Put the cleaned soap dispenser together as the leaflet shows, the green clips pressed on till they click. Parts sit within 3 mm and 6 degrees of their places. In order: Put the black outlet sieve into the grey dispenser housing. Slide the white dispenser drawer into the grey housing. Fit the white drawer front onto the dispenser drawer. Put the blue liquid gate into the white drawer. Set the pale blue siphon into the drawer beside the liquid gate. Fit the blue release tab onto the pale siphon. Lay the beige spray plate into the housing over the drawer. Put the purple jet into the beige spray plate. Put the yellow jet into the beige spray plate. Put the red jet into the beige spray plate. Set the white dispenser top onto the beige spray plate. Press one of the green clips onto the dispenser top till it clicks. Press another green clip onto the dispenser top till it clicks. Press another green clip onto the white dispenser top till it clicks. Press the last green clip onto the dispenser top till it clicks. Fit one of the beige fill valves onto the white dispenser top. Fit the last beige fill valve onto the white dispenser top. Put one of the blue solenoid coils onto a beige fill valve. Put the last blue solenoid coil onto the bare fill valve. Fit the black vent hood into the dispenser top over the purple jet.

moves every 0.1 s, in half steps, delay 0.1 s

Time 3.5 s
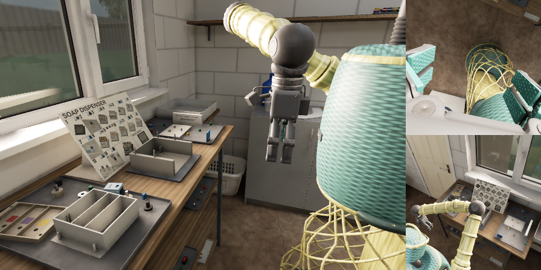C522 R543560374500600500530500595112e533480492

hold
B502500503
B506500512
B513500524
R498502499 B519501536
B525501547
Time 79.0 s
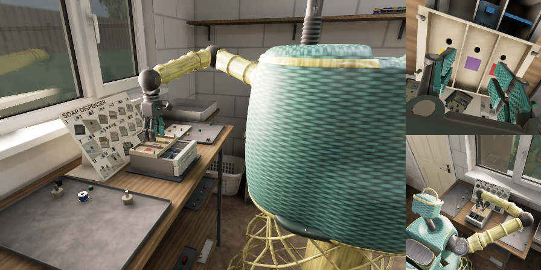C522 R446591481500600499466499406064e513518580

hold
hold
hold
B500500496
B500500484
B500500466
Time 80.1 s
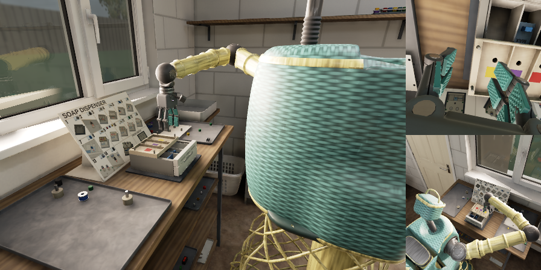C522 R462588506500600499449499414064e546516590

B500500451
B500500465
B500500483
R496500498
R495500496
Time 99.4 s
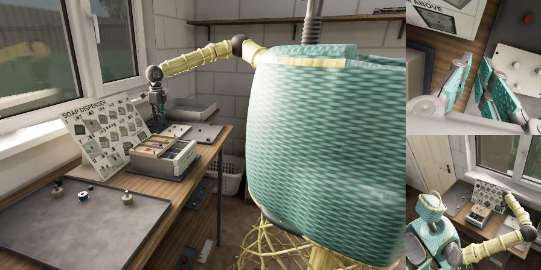C522 R439594545501600499533501594017e548505582

R433532598e460538492
R433540591e455542488
R444546573e457544489
R464548546
R482536520
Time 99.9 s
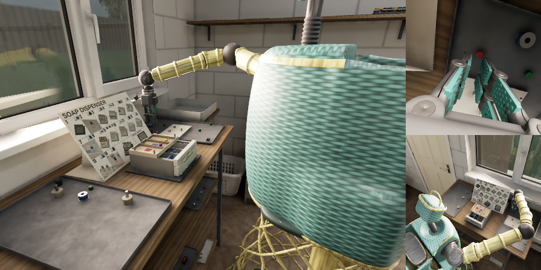C522 R423604571501600499533501594017e538517580

R494516505
hold
hold
R499500498501502502500
hold
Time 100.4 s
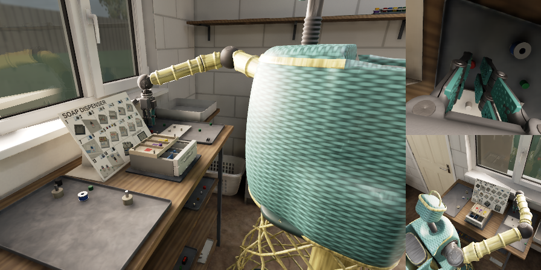C522 R421609573501600500533500594017e536519580

hold
R505512496500500500509
R508524494
R509532496
R508532497e505520506
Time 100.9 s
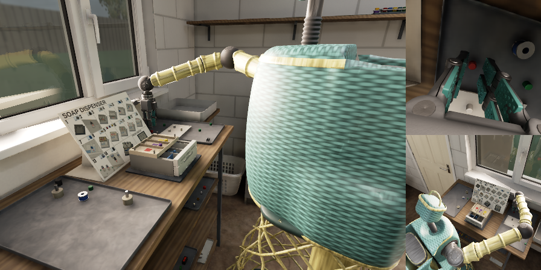C522 R421612573500600500534500594026e536520580

R505530496
R503528498
R500518497
hold
hold
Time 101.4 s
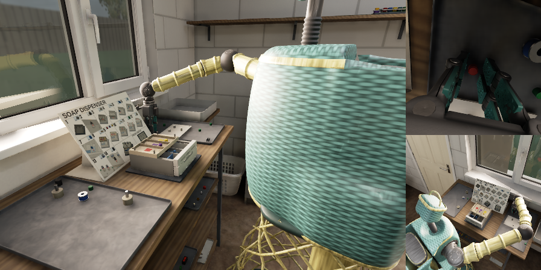C522 R423619572500600500534500594026e536524581

hold
hold
hold
R500498500500500500474
hold
hold
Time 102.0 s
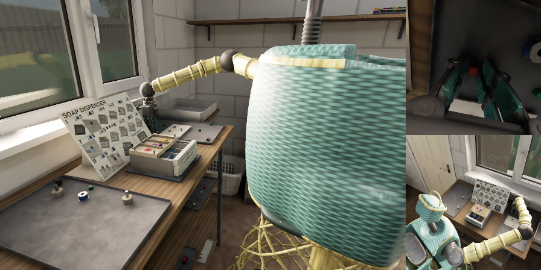C522 R423619572500600500534500594018e536524581

hold
hold
hold
R500486497
R502462496
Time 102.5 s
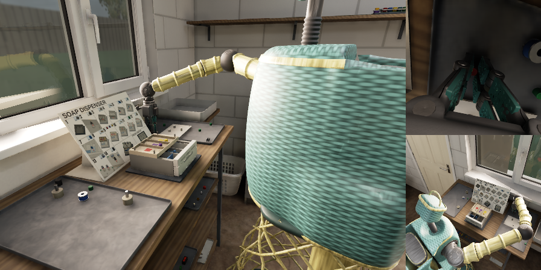C522 R423619572500600500534500594011e537524581

R515440479e521468505
R536432447e533456508
R554438421e541450509
R566450407e543450508
R566460397e536458506
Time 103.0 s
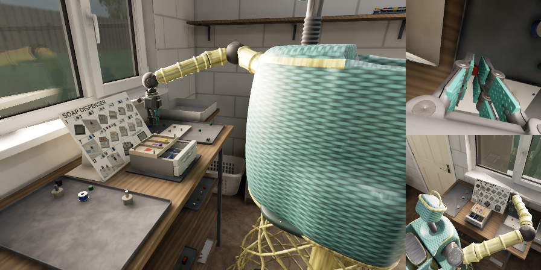C522 R431604560499600501534500594011e543514582

R561464394e528464502
R553466390e514466495
R545466386e501464487
R535466381e486464481
R525466378e473464473
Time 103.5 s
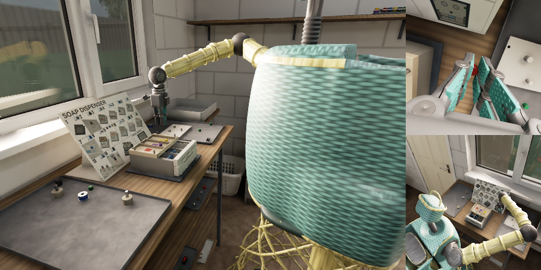C522 R445594531499600500534500594011e550503582

R515466378e461464467
R510464377e453466460
R504466376e447468454
R500468374e441470449
R497476374e437470444
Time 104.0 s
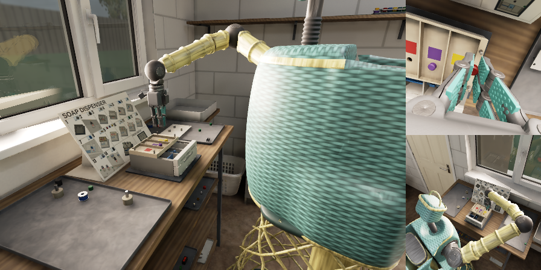C522 R448584499500600500534500594011e540493572

R497488374e434476439
R497512384e431492442
R498544402500498500500e431508449
R498564432e443520462
R499564468e463528483
